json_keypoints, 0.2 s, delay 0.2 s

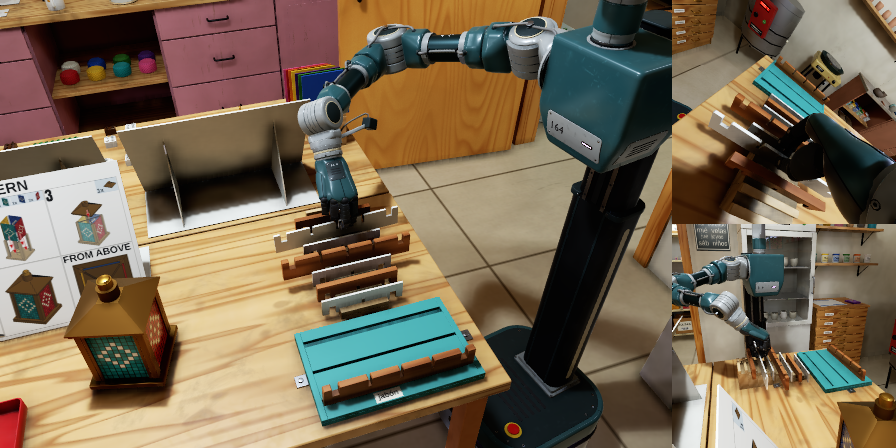R 501 -174 97, -1 1 -100, 17 99 1, 0, tips 14 40 124, 23 55 125, 6 55 126, -10 41 62, -21 40 56. Base. Camera 905 638 849, -33 -69 -64, -89 45 -3
{"arm": {"points": [501.5, -174.4, 217.3, 499.1, -183.4, 97.3, 502.5, -163.7, 97.4], "thumb": [14.4, 39.9, 124.1], "index": [23.4, 54.6, 125.2], "middle": [5.7, 54.6, 125.6], "ring": [-9.7, 40.6, 61.6], "little": [-20.8, 40.1, 55.8]}, "base": [0.0, 0.0, 0.000]}

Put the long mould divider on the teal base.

{"arm": {"points": [504.5, -157.0, 261.9, 502.5, -166.5, 141.9, 505.8, -146.8, 142.0], "thumb": [16.5, 59.0, 117.2], "index": [21.6, 44.8, 121.3], "middle": [5.1, 43.7, 120.6], "ring": [-9.6, 41.5, 57.4], "little": [-20.9, 40.5, 53.4]}, "base": [0.0, -0.1, 0.000]}
